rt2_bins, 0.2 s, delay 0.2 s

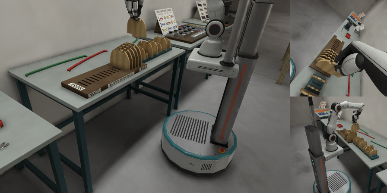R 588 102 1146, -1 -6 -100, 22 97 -6, 2, tips 21 53 177, 34 76 179, 8 77 178, -14 60 79, -31 59 72. Base. Camera 26 1444 1381, 28 -81 -51, -93 -36 6

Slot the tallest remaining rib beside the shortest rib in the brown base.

0 136 165 128 128 128 128 254 128 128 128 128 128 128 128 128 128 128 128 128 128 128 128 128 128 128
